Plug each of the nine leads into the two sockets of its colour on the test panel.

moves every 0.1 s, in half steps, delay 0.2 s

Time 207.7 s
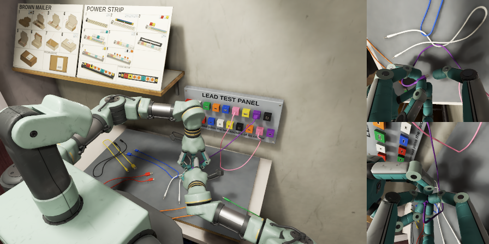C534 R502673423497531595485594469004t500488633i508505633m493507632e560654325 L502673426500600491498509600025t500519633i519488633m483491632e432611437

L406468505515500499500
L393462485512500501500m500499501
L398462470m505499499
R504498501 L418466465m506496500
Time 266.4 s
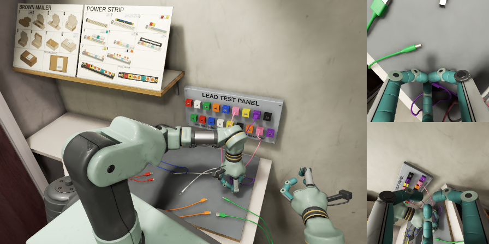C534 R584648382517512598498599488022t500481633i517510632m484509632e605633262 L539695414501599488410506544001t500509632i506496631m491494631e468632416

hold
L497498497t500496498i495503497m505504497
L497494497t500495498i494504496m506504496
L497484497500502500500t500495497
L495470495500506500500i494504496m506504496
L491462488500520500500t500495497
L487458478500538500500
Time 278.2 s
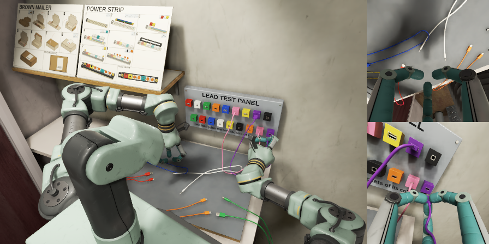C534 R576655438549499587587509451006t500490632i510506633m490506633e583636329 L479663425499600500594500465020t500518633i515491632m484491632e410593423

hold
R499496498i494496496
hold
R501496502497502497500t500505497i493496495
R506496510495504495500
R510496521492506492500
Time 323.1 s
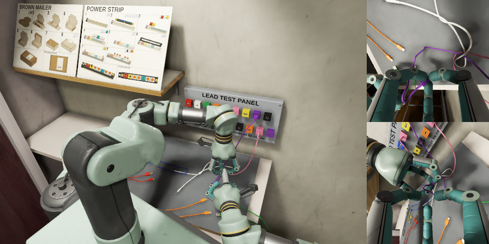C534 R526666400500525597499597475028t500478632i519511633m481511632e588653310 L529674416500600491498509600008t500511632i510496631m487494631e459609423

R495500532459504501500
R497506530465504500500
R501516529
R504524528488502499500
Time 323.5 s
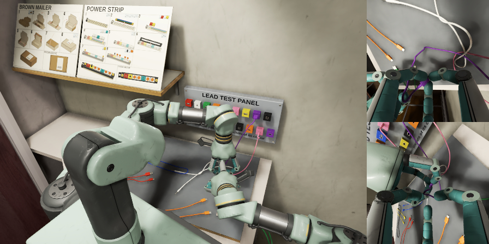C534 R526666405502548588499588452028t500478632i519511633m481511632e586643321 L529674416500600491498509600008t500511632i510496631m487494631e459609423

R510528527
R515526526
R517518522
R516508518
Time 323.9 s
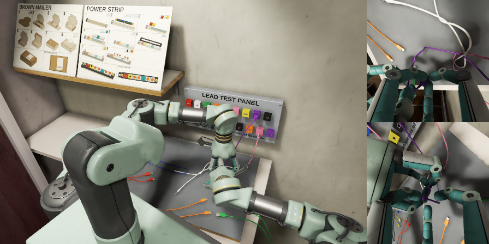C534 R525669409503556583499583444028t500478633i519511633m481511632e584640325 L529674416500599490498510599008t500511632i510496631m487494631e459609423

R514502511
R510498509
R507496504 L499498498502500499500
hold
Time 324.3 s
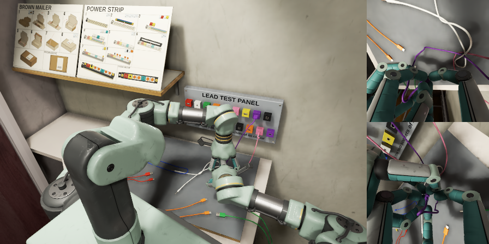C534 R528672413503556582498583444028t500478632i519511633m481511632e584640325 L529674416500600490498510600008t500511632i510496631m487494631e459609423

hold
Rt500505500i497498500m503498500 L499498498
Ri496497500m504497500
Rt500505500i496497500m504497500
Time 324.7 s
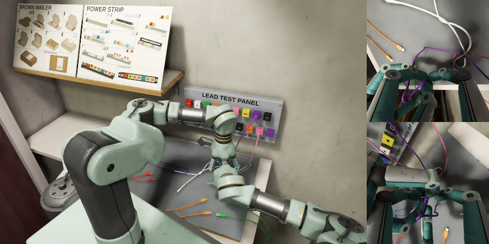C534 R529673414503556583498583444028t500478632i519511633m481511632e584640325 L529674416500600491498509600008t500511632i510496631m487494631e458609423

Rt500504500i495497500m505497500
Rt500503500i495497499
Rt500504500i495496499m505497499
Rt500504500i495496499m505496499
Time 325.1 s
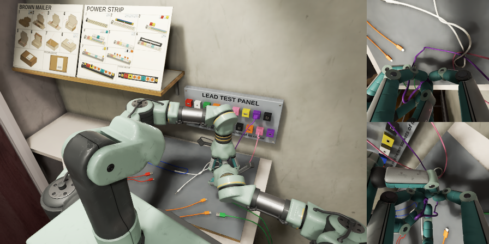C534 R529672414503556582498583444019t500484632i515509633m484510633e584640325 L529674416500600491498509600007t500511632i510496631m488495631e458609423

Rt500499500i495496499m505496499
Rt500501499i498497498m502498498
Rt500503497i495496495m505496495
Rt500507496i492494493m508494493
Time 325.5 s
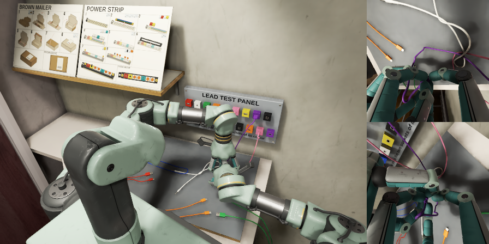C534 R529672414503557582498582444015t500486634i513509635m486509635e584640325 L529674416501600491498509600007t500511632i510497631m488495631e458609423

Rt500508495i489493491m511493492
Ri489493492 Lt500494496m508502497
hold
hold
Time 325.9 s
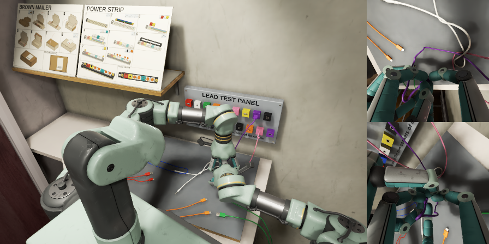C534 R529672414503557582498582443014t500487632i513508634m486509634e584640325 L529674416501600491498509600007t500511632i510496631m488495631e458609423

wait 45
Li492504495
hold
hold
hold
hold
hold
hold
hold
hold
hold
hold
hold
hold
hold
hold
hold
R499498498
hold
R499500496
hold
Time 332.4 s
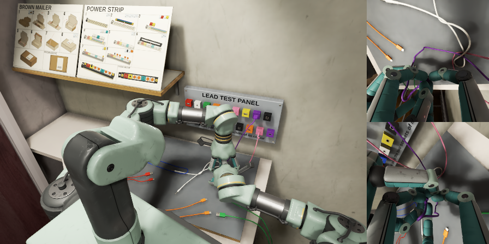C534 R529673414503557582498582443014t500487632i513508634m487509634e584640325 L529674416501600491498509600007t500511632i510496631m488495631e458609423

Ri489492492
R499498498m506496496
Li491504494m508502497
hold
Rt500507496
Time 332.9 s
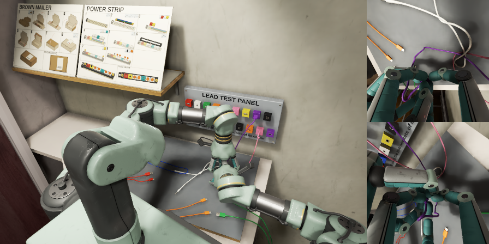C534 R529673414503556582498583444010t500488632i513509634m491506631e584640325 L529674416500600491498509600007t500511632i510496632m488495631e458609423

hold
hold
R499498498500504508500
R497498497501508515500
R497498497501510515500
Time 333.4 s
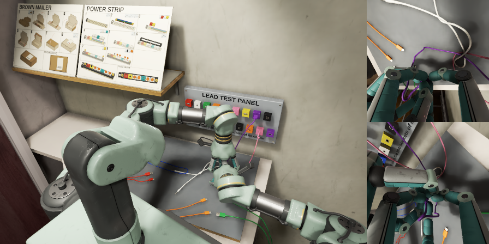C534 R529673414503557582498582443010t500488632i513509634m491506631e584640325 L529674416500600491498509600007t500511632i510496632m488495632e458609423

hold
hold
hold
Ri487494492m505495496
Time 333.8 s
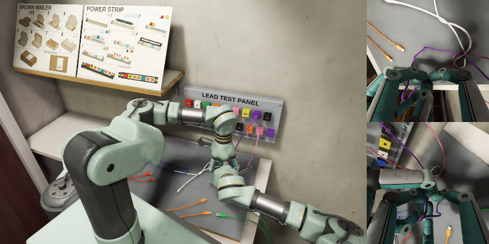C534 R529673414503557582490582444010t500488632i514508634m492507631e584642324 L529674416500600491498509600007t500511632i510496632m488495632e458609423

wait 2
R499498498501508513500
R499498498501516523500
R499498498501516523500
hold
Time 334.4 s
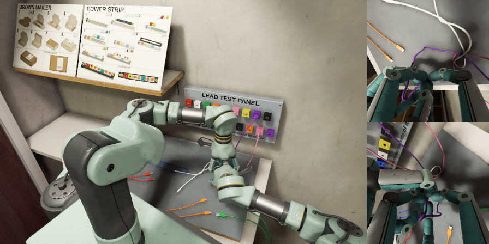C534 R529673414503557582487582444010t500488632i514508634m492507631e584642324 L529674416500600491498509600007t500511632i510496632m488494632e458609423

R499498498501504506500i485496491m505493495
hold
hold
Rt500505497i494498496m503495497 Lt500495497i491504493m509504494
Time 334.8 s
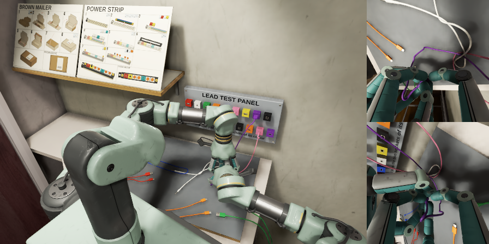C534 R529673414503557582477580445010t500488632i514507634m492507631e583645324 L529674416500600491498509600007t500511632i510496632m488494632e458609423

Rt500501499i505500502m501499499
Rt500499500i509502504m499501500
Rt500497500i510502504m498502500
Rt500496500i509502502m496502500 Lt500496498i492502494m508504495
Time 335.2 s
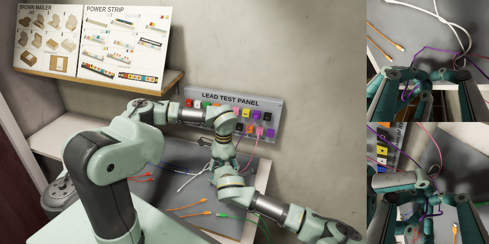C534 R529673414503557582477580445005t500488632i506506630m492507631e583645324 L529674416500600491499509600008t500511632i510497632m487493633e458609423

Ri505501501 Lt500497498i493501495m507503496
Rt500498500
Li493501496
R500496498500498498500 Lm507503496
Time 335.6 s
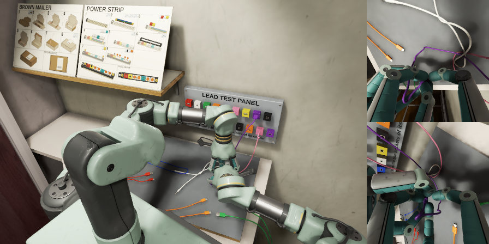C534 R529673414503557582477580445016t500484632i517508634m490509631e583645324 L529674416501600491498509600007t500511633i510497631m487494633e458609423

R500496498501492488500
R500496498501486480500
R500496498501486480500
hold
Ri499500500m498500501
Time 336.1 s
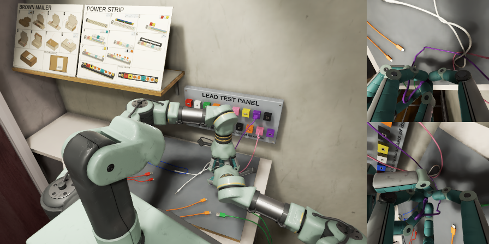C534 R529673414503556582482582445018t500483632i517509634m489509631e584644324 L529674416501600491498509600007t500511633i510497631m487494633e458609423

hold
hold
Rt500504500i494498498m502497501
Rt500505500i493497498
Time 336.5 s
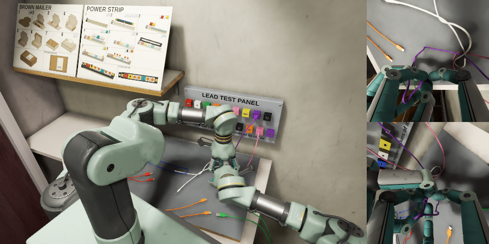C534 R529673414503556583489582444018t500483632i517509634m488509631e584642324 L529674416501600491498509600007t500511633i510497631m487494633e458609423

Ri494497499m503497501 Lt500498498i493500496m507504495
Rt500499500i494497499m503497500
Rt500502498i496497496m502498498
Rt500501500i495497498m501498500
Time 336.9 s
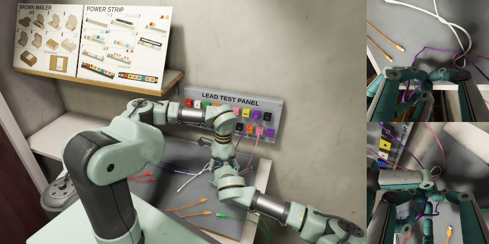C534 R529673414503556583489582444013t500486633i514508635m490507633e584642324 L529674416500600491498509600007t500511632i510497631m487494632e458609423

Rt500504498i494496495m503498498
Rt500506496i490494492m506496495 Lt500497498i492500496
Rt500509494i486492489m509494492 Lm508503496
hold
Rm506494495
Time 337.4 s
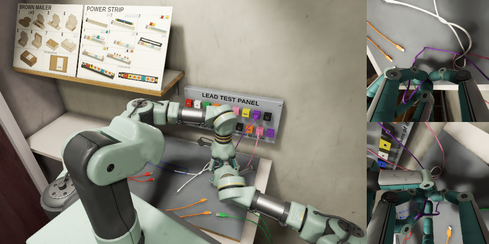C534 R529673414503556583489582444009t500486632i513507634m494505630e584642324 L529674416500600491498509600007t500511632i510497631m488495632e458609423

Li491500495m508503495
hold
Lt500496498
Rt500508495
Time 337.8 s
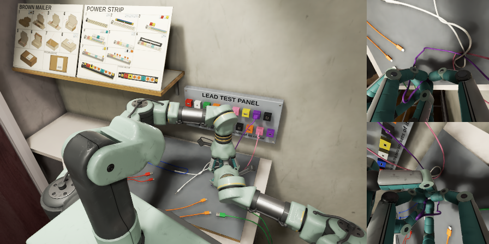C534 R529673414503556583489582444007t500486632i513507634m498505628e584642324 L529674416500600491498509600007t500511632i510497631m488495631e458609423

Rt500507496i487493491m502496498
Rt500504498i492496494m497499501 Li490501494m509503495
Rt500499500i499500498m491502504
Rt500498500i501501498m489504504
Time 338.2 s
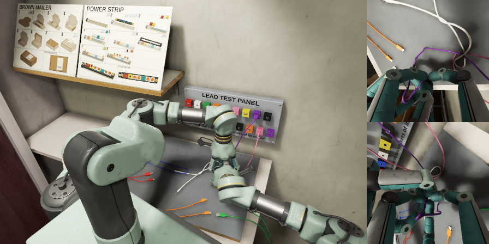C534 R529673414503556583489582444007t500486632i513507634m498505628e584642324 L529674416500600491498509600007t500510632i510496632m488495631e458609423

Rt500498500m488503504
Rm493502502
Rm495500501
hold
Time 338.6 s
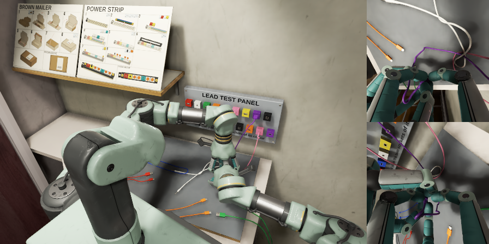C534 R529673414503556583489582444015t500484632i514508632m488509632e584642324 L529674416501600491498509600007t500510633i510496631m488495632e458609423

Rm497499501
hold
Rt500500501
Rm498498501
R499496498
R497494495
R497492493m499498500
R498486489501498496500
R498484489502494490500t500501499
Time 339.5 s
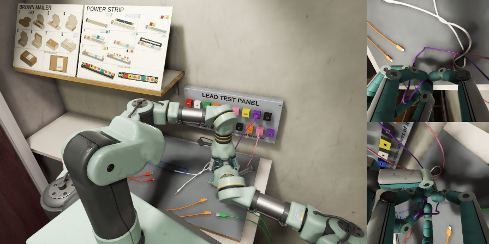C534 R529673413503556583489582444017t500483633i514508632m485509633e584642324 L529674416500600491498509600007t500510633i510496631m488495632e458609423

R498482491503492488500
R499486494503492488500
R499488496502494492500m500498500
Rt500499500m501498499
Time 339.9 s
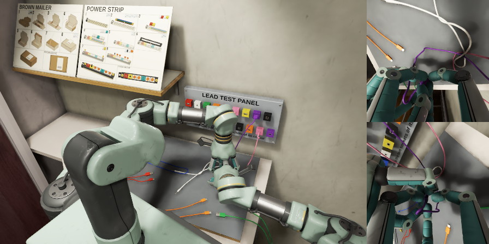C534 R529671412503556583493583445017t500484633i514508632m485508633e585641324 L529674416501600491498509600007t500510633i510496631m488495632e458609423

R497492497
R497494497500500498500
Rt500498501m501501500
hold
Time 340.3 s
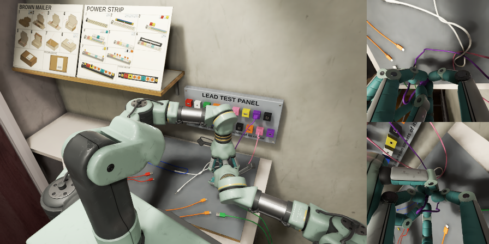C534 R529671412503555583497583445015t500485632i514508632m485506632e585640324 L529673416501600491499509600007t500510633i510496631m488495632e458609423

hold
Rt500498500m500501500
R496494499507500497500t500497500
R498496501517500498500
R497496503521500497500
Rt500498501
hold
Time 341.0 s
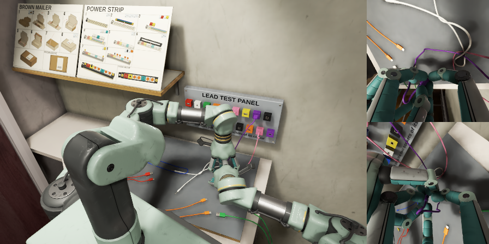C534 R529671413503553585498585447016t500484632i514508632m486508633e585641323 L529673416501600491499509600007t500510633i510496631m488495632e458609423

hold
hold
Rt500500501i500499501m499499501
Rt500504500i497498500m502497500 Lm510502495
